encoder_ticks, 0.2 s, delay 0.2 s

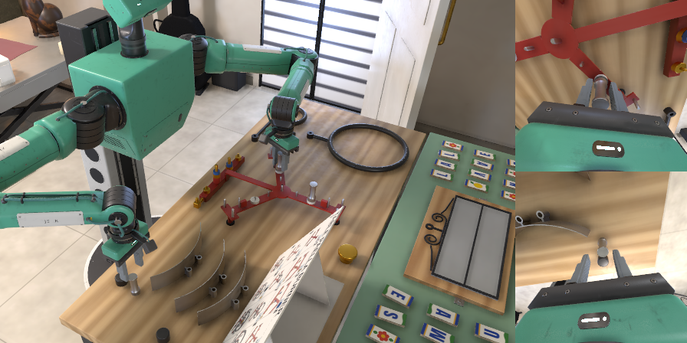R joints 75 96 -80 134 88 -86 39, 355 -438 88, 0 0 -100, 0 -100 0, 44. L joints 79 42 -83 121 -97 94 145, 476 146 77, 0 0 -100, -92 38 0, 32. Torso joints 559. Base. Camera 968 -973 1006, -36 70 -62, 88 48 3
2901,3138,1140,3572,3046,1074,2486,44,2950,2528,1104,3421,942,3114,3701,32,559,0,0,2048

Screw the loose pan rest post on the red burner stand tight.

2901,3138,1140,3572,3045,1074,2486,44,2951,2528,1104,3420,943,3116,3702,16,559,0,0,2048
